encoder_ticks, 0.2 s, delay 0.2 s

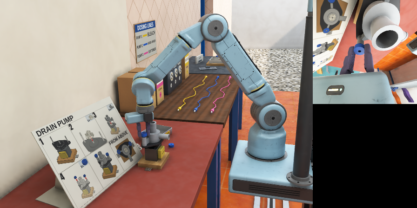R joints -19 28 6 106 -18 55 -115, 504 197 152, 0 0 -100, -78 -62 0, 23. Torso joints 545. Base. Camera 51 1283 643, 33 -89 -30, -94 -33 -5
1828,2363,2118,3249,1838,2669,735,23,545,0,0,2048

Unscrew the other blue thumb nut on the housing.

1833,2360,2122,3251,1841,2666,725,33,545,0,0,2048
